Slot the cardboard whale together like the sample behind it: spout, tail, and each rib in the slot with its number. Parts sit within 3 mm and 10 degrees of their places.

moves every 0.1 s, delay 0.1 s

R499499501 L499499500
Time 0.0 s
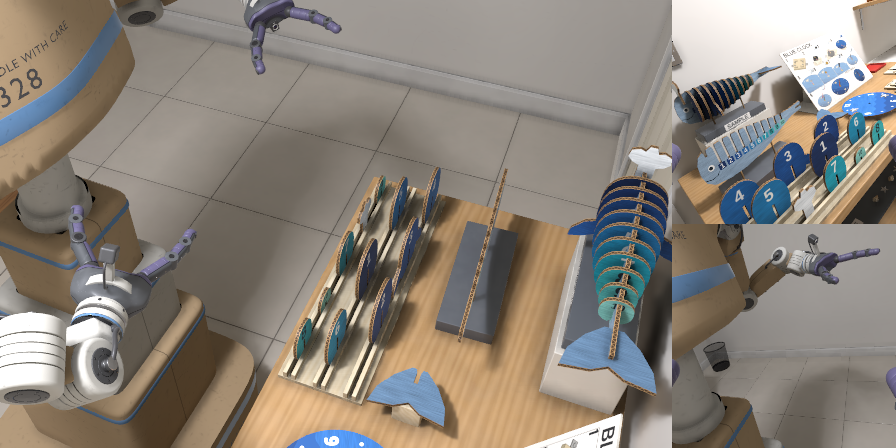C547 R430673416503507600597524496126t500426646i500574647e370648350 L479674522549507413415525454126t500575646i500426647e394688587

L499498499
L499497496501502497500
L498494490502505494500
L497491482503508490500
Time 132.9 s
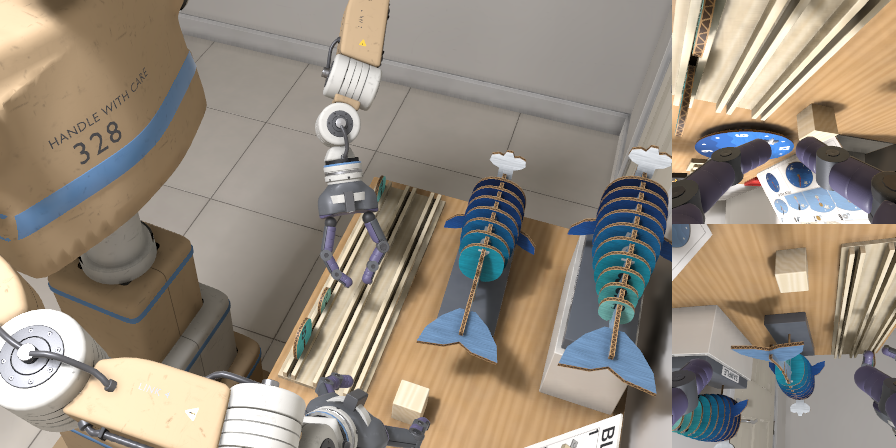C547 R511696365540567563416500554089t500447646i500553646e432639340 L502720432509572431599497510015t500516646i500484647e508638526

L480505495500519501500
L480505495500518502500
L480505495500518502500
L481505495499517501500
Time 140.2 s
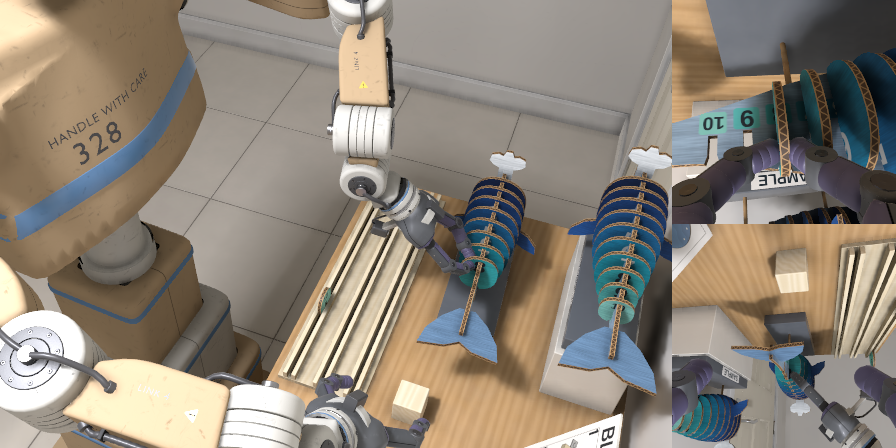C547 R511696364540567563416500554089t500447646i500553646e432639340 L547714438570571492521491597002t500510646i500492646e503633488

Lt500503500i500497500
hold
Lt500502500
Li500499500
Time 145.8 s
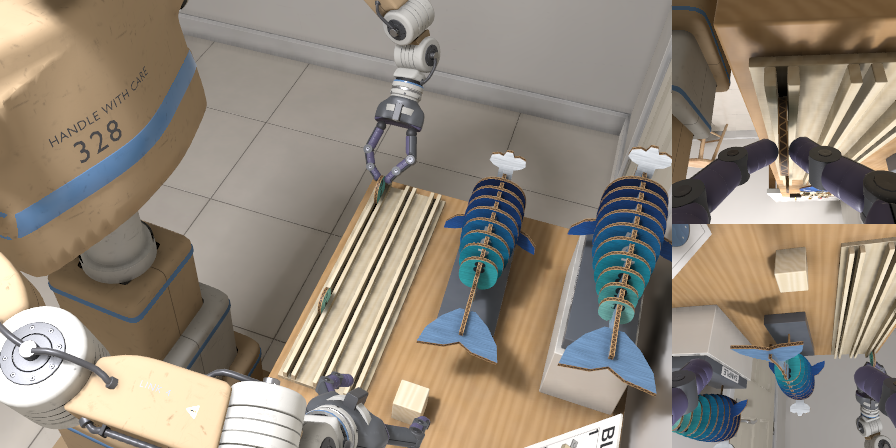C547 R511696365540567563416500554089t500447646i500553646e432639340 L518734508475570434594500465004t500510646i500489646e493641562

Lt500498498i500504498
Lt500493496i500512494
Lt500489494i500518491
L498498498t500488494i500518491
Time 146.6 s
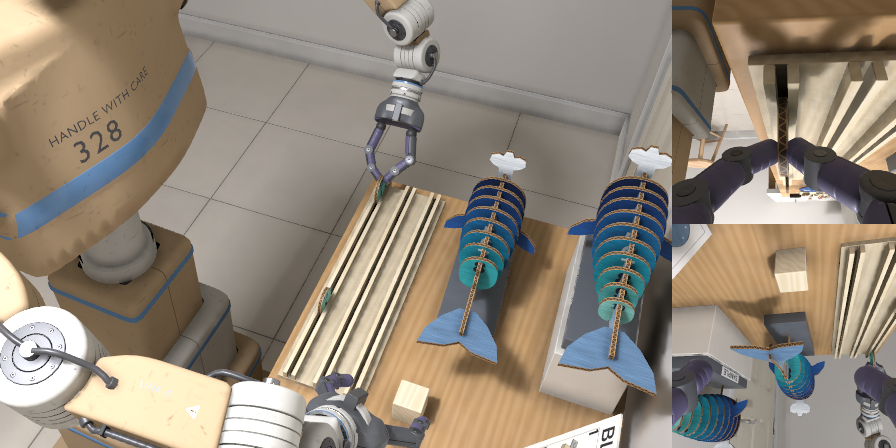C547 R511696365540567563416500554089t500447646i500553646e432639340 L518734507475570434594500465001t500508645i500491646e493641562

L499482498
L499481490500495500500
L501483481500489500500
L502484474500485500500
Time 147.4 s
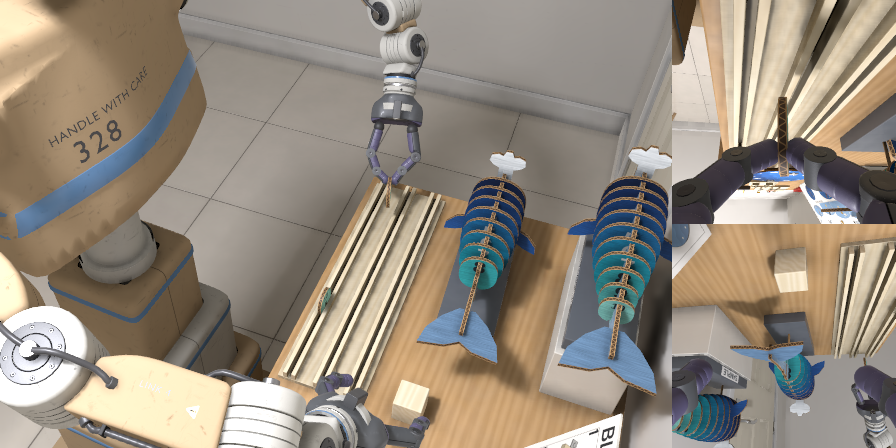C547 R511696365540567563416500554089t500447646i500553646e432639340 L521723492496570429600500494001t500508645i500491646e487637570

L502485469500482499500
L502484468499482499500
L502485468500482500500
L503485468500482500500
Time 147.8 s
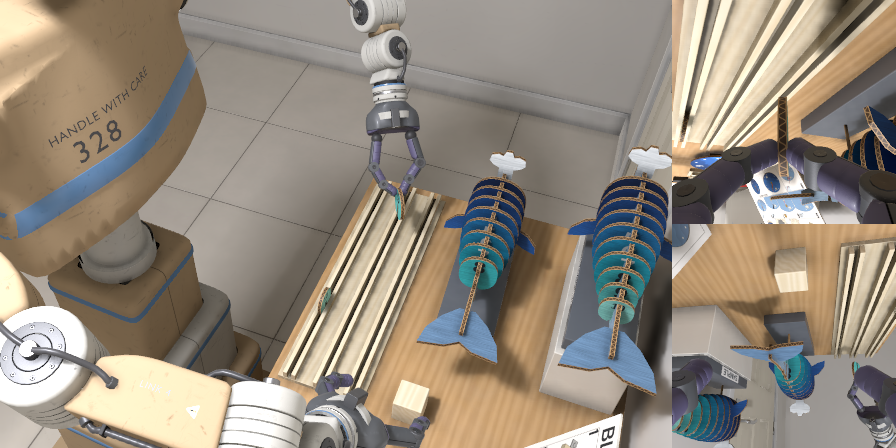C547 R511696365540567563416500554089t500447646i500553646e432639340 L524717479515570430598500521001t500508645i500491646e489638568

L503485468500482499500
L503485468500481499500
L503485468500481500500e522500469
L502486469500482500500
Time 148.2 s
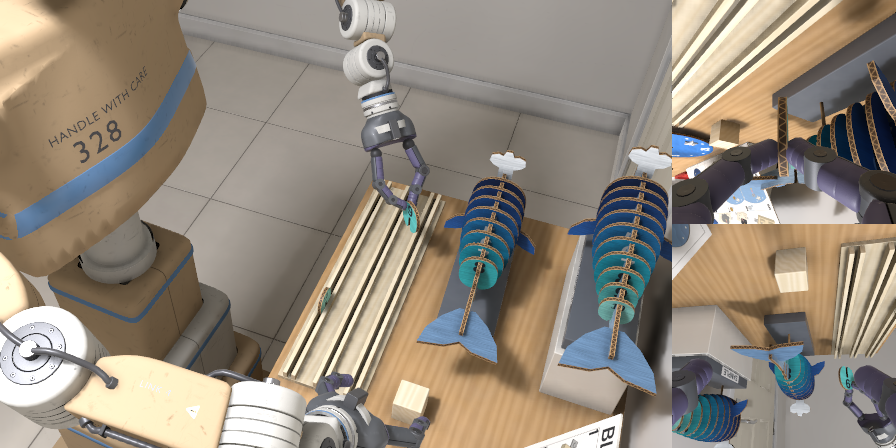C547 R511696365540567563416500554089t500447646i500553646e432639340 L526711465533570437588500547001t500508645i500491646e496639559

L503486469500482500500
L503486468500482500500
L503485468501482500500
L503485468501482499500
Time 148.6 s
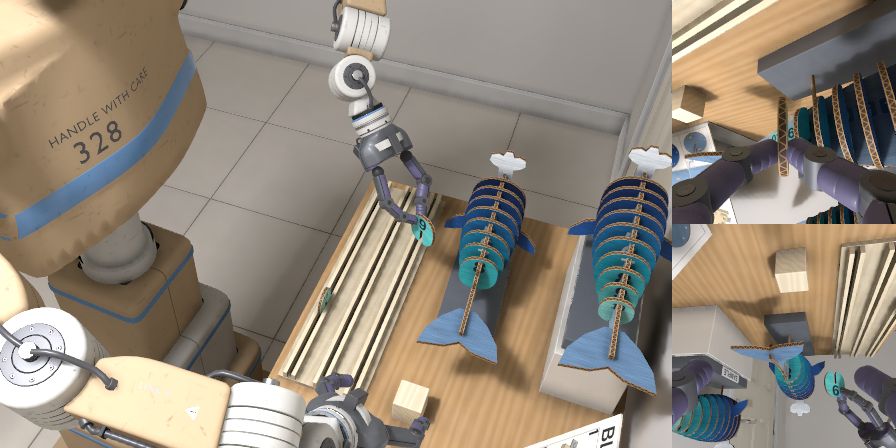C547 R511696365540567563416500554089t500447646i500553646e432639340 L528706452548571448573501568001t500508645i500491646e506637539

L505485468500481499500
L510487470500480500500
L517489473500481500500e497490437
L523493478501482500500
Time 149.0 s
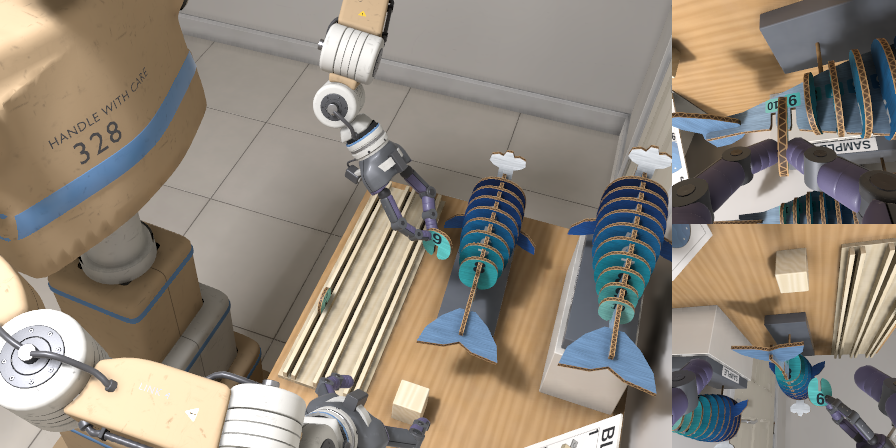C547 R511696364540567563416500554089t500447646i500553646e432639340 L533700439560570462553500585000t500508645i500491646e509633511

L528495483501483500500
L524498490500487500500
L517499495500492500500
L508499499500496500500
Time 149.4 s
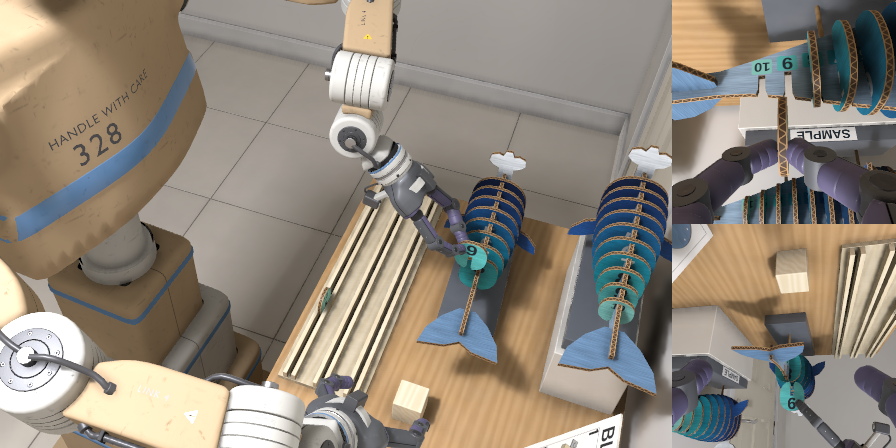C547 R511696364540567563416500554089t500447646i500553646e432639339 L544699432567570476534500594000t500508645i500491646e507632499

hold
hold
hold
hold
hold
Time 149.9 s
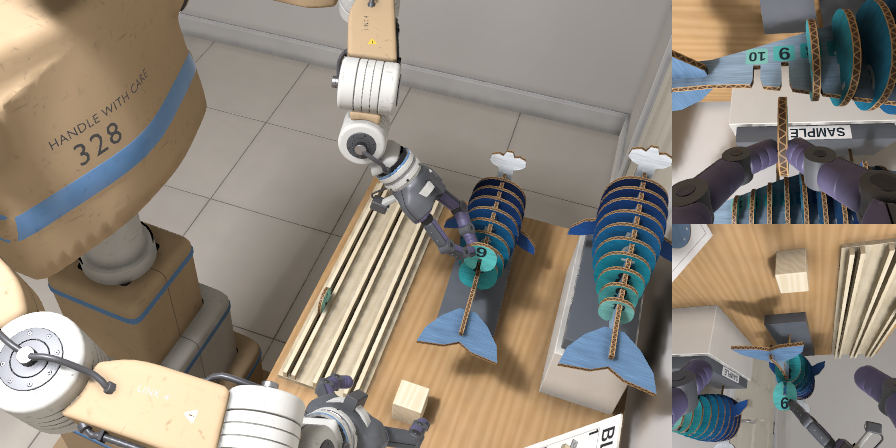C547 R511696364540567563416500554089t500447646i500553646e432639339 L545699432567570477532500595000t500508645i500491646e507632498

L500499503
hold
hold
L499499502
hold
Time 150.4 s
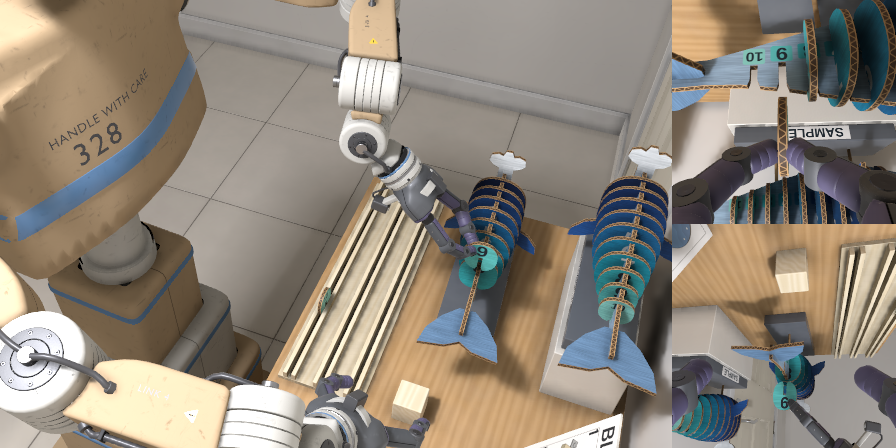C547 R511696364540567563416500554089t500447646i500553646e432639339 L546699432567570477532500595000t500508645i500491646e507632499

hold
L499501502498500500500
L499504502497501500500
L499508502
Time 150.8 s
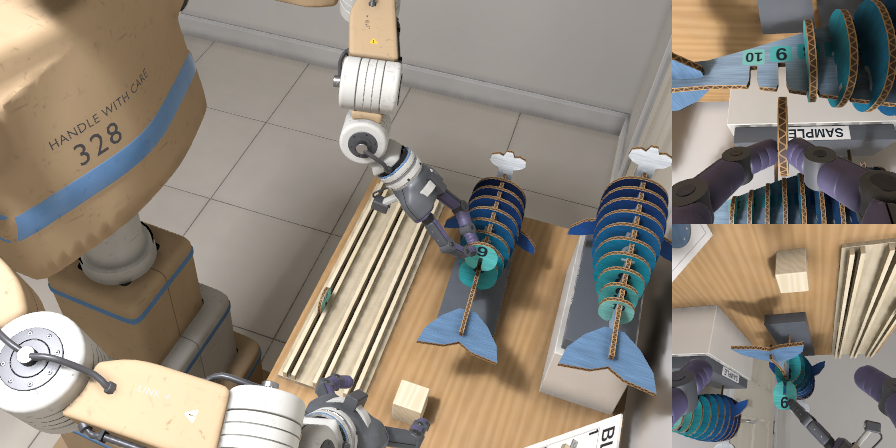C547 R511696364540567563416500554089t500447646i500553646e432639339 L546700432567570476532501595000t500508645i500491646e507633500

L499510502
L499515501
L498519501
L498518501501499500500
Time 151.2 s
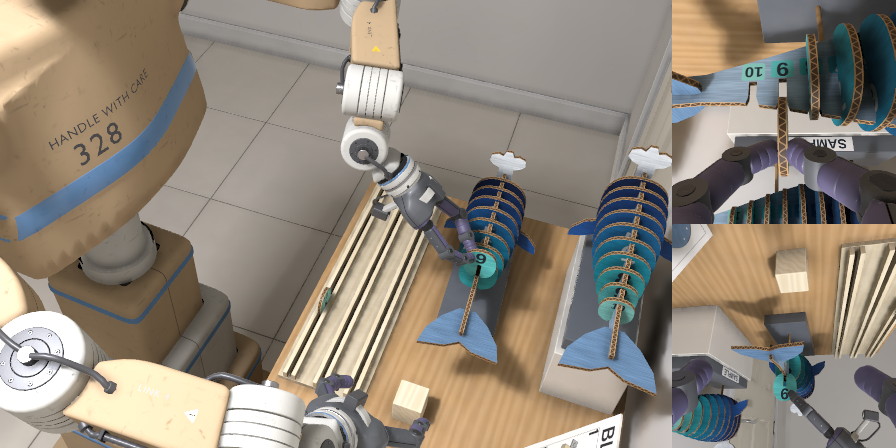C547 R511696364540567563416500554089t500447646i500553646e432639339 L546706433567570475533502594000t500508645i500491646e507638501

L498514501503496499500
L499512500504493498500
L498511499505492498500
L498509500505493498500
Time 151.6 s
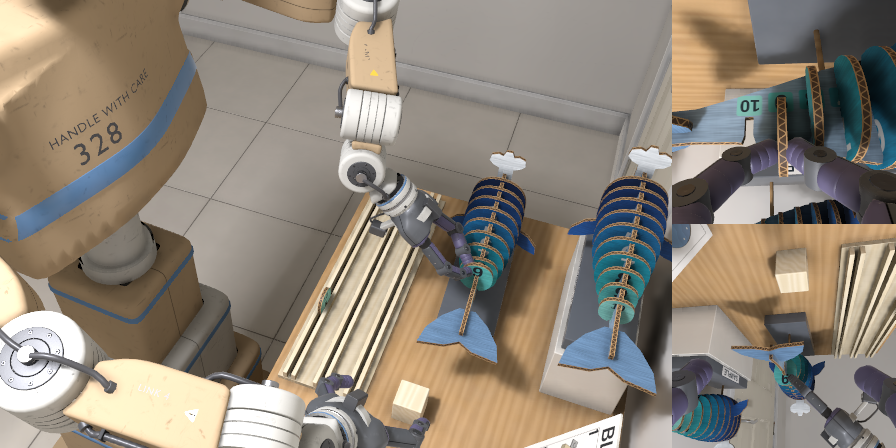C547 R511696364540567563416500554089t500447646i500553646e432639339 L546713432569570483526497596000t500508645i500491646e504642493

L498507501504494499500
hold
L499501501501499500500
L499500502
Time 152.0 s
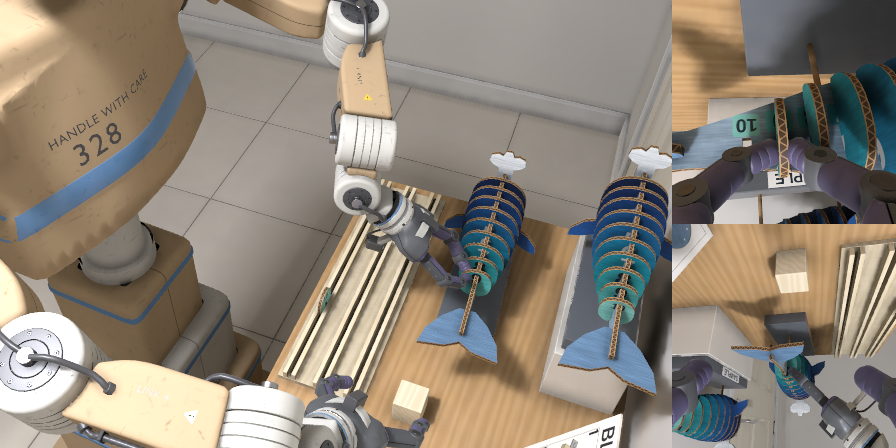C547 R511696364540567563416500554089t500447646i500553646e432639339 L546715432571570491520493598000t500508645i500491645e501644488

hold
Lt500491496i500514494
Lt500496499i500505498
Lt500501500i500499500
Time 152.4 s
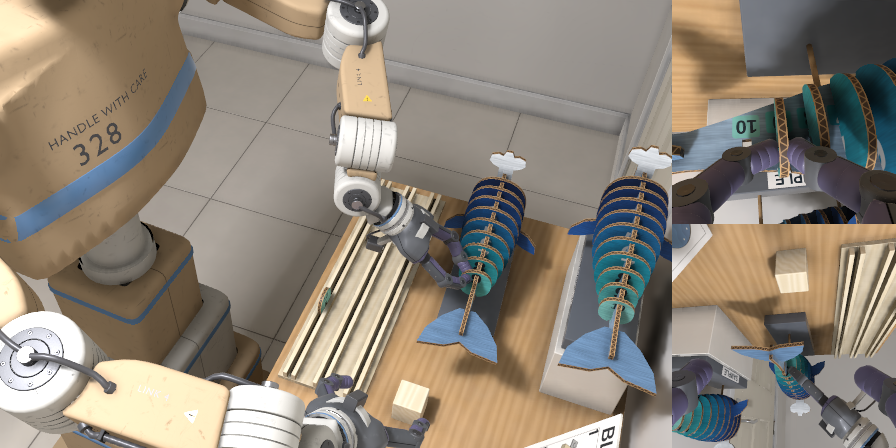C547 R511696364540567563416500554089t500447646i500553646e432639340 L546715432571570491520492598001t500509645i500491645e501644488

Lt500503500i500497500
hold
hold
hold
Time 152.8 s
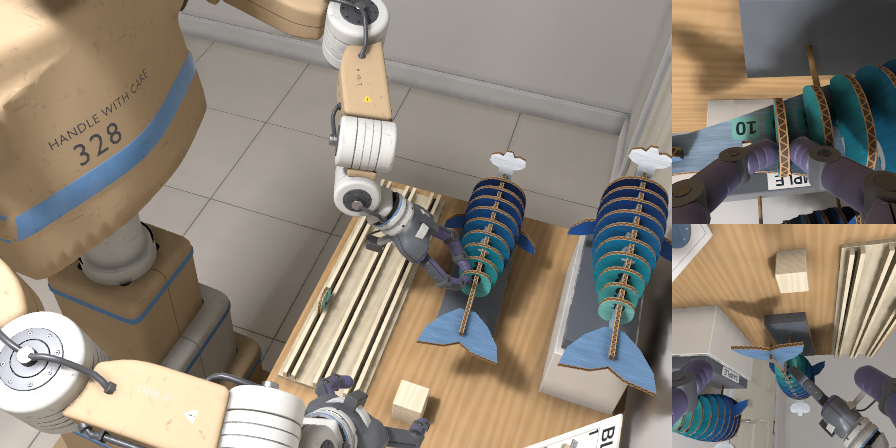C547 R511696364540567563416500554089t500447646i500553646e432639339 L546716432571570491520492598006t500511646i500489646e501644488

Lt500501500
hold
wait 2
L493492502t500502500
L487487504t500504500i500499500e500494498
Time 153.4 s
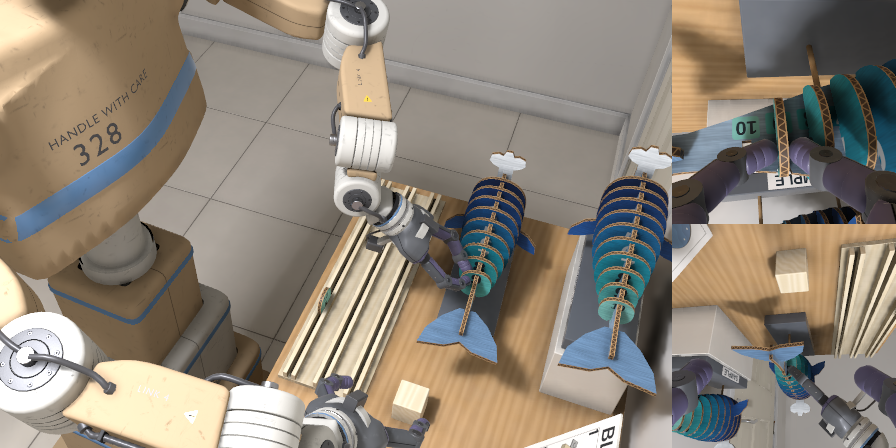C547 R511696364540567563416500554089t500447646i500553646e432639339 L545715432571570491520492598007t500512645i500489646e501644488

L481487505500504500500i500498500e503492503
L479491506500509500500i500497501e508491511
L481498508500514500500t500501501i500497501e510495521
L482504509500517501500t500501501e512497530
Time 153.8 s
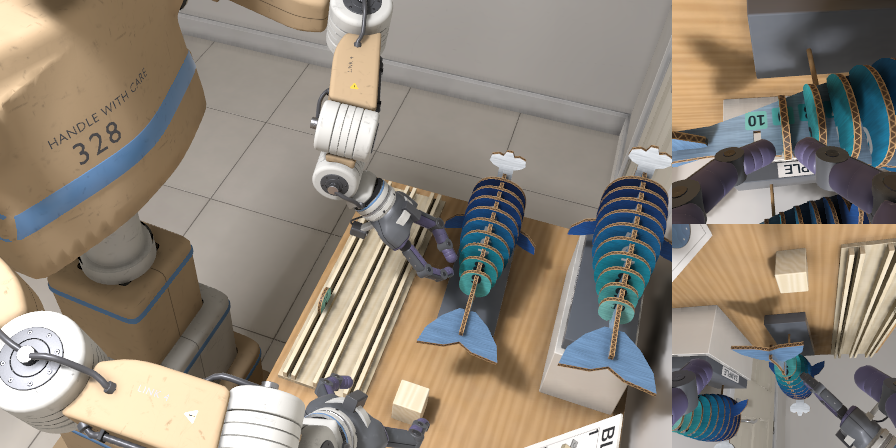C547 R511696364540567563416500554089t500447646i500553646e432639340 L537712434570569482532492594012t500515645i500486646e504641493

L483506509499517502500e512497534
L484506509499518501500
L484506508500518501500
L483506508500519501500i500499500
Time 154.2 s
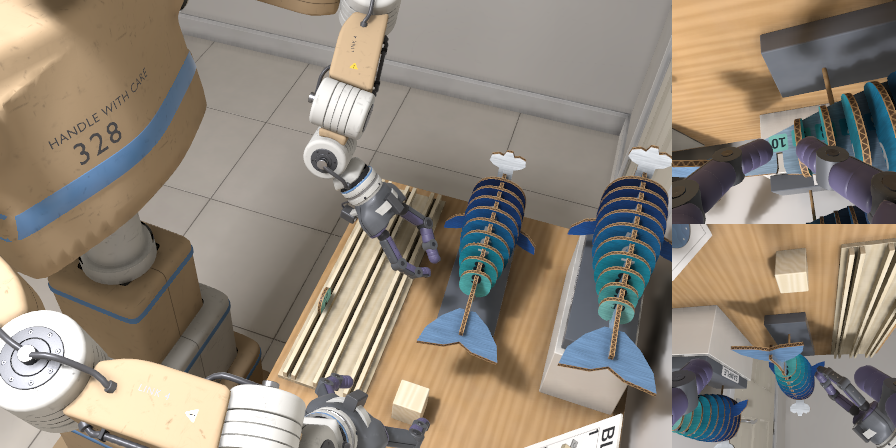C547 R511696364540567563416500554089t500447646i500553646e432639340 L530715436562570465555493583014t500516646i500485646e508640507

L483506508499519502500
L484506508499519502500
L484506508499519501500
L484506507499518501500
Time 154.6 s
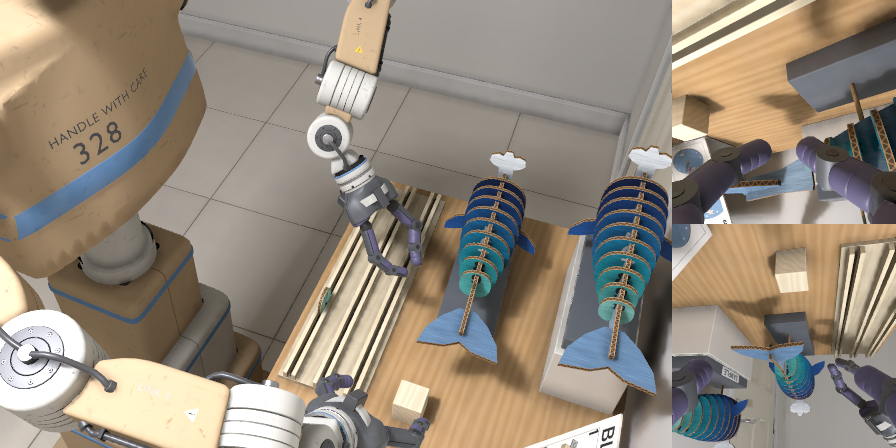C547 R511696364540567563416500554089t500447646i500553646e432639340 L523718439549571450576494565015t500516646i500484646e509638521

L484506507499519501500
L485506507499519501500
L485507507499519501500e495509524
L485507507499519501500e494511523
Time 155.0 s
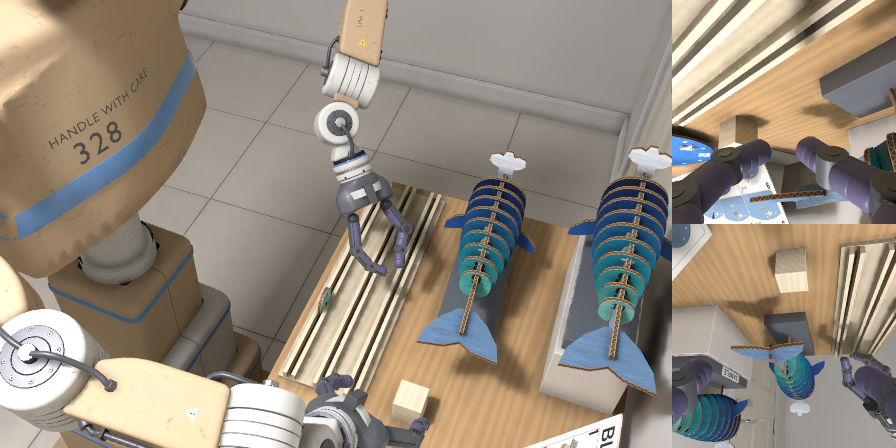C547 R511696364540567563416500554089t500447646i500553646e432639340 L516721441532571438590496543015t500516646i500484646e507640532

L485507508499519501500e495507518
L485506507499518501500
L484506507499518501500
L484506507499518501500e496507509
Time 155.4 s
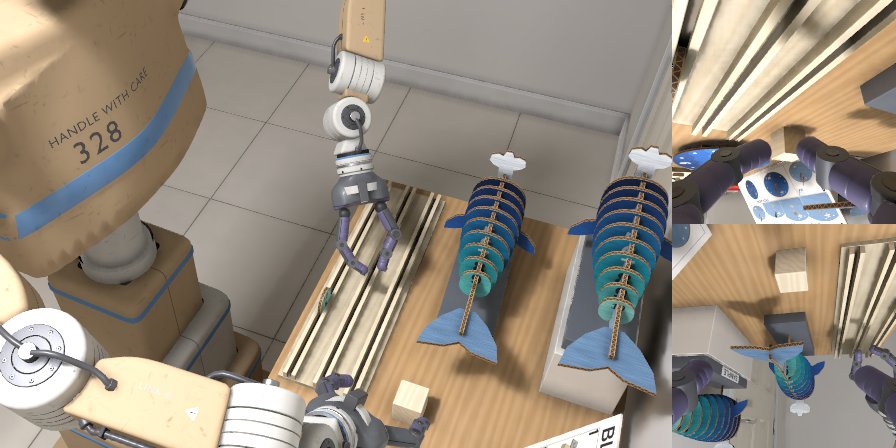C547 R511696365540567563416500554089t500447646i500553646e432639340 L509725444513571431599498517015t500516646i500484646e505642538

L484507507499519501500
L484507506500519501500
L485507506500518501500
L485506506500518501500
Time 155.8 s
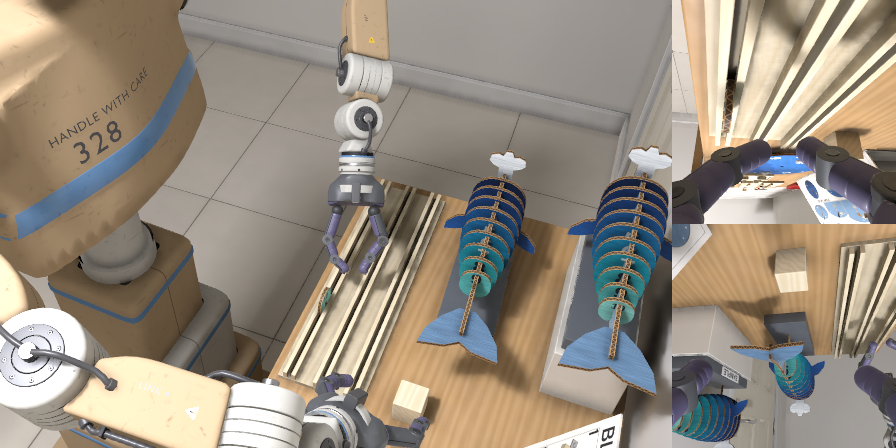C547 R511696365540567563416500554089t500447646i500553646e432639340 L502728446493570429599499489015t500516646i500484646e505643540

L485506506499517501500
L486505505499516501500
L489504504500512500500e501504493
L493502502500508500500e500505496
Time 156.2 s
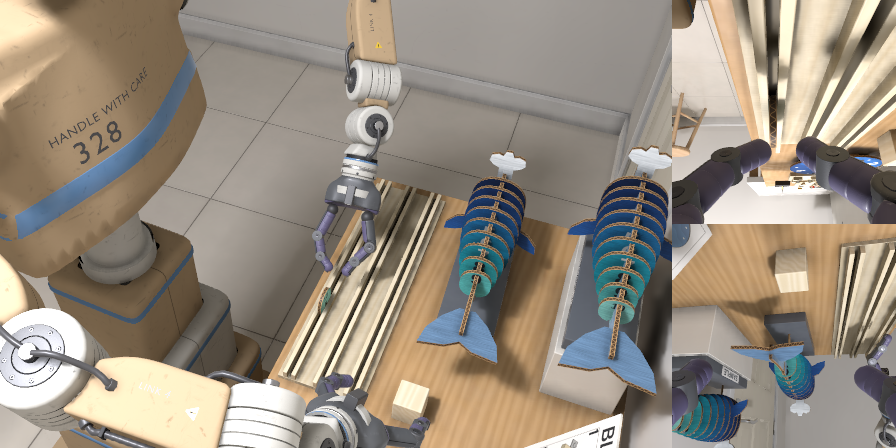C547 R511696365540567563416500554089t500447646i500553646e432639340 L496731448477570432594500467015t500516646i500484646e505644538

hold
hold
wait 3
L499499499
hold
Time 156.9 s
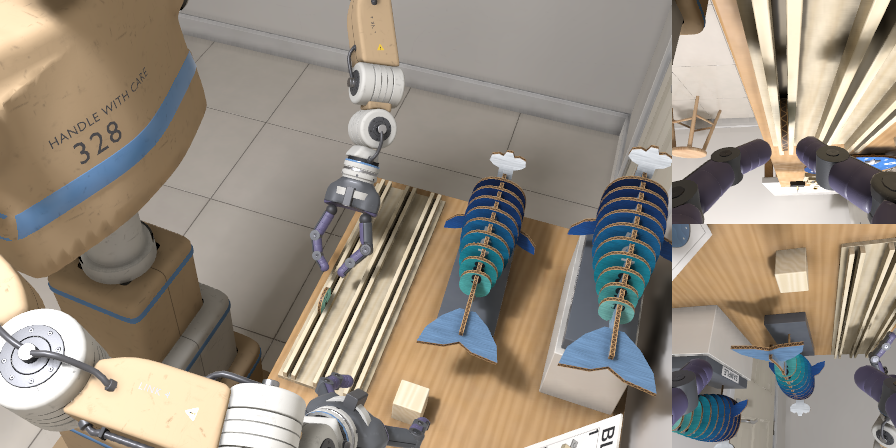C547 R511696365540567563416500554089t500447646i500553646e432639340 L496731448474569433593500464015t500516646i500484646e505645537

hold
hold
L496504495
L494510489
